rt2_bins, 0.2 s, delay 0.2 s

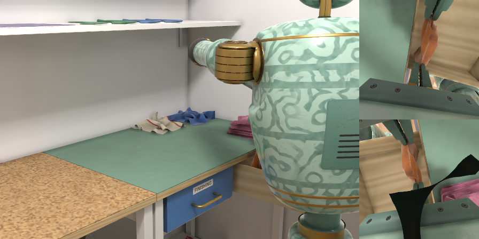R 519 -57 840, -8 29 -95, 75 65 14, 2. L 443 28 840, 10 9 -99, -75 -65 -14, 4. Base. Camera -1020 561 1312, 96 -15 -24, -16 -99 0

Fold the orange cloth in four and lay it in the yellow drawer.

0 122 123 116 131 124 127 255 123 123 117 130 125 128 240 128 128 128
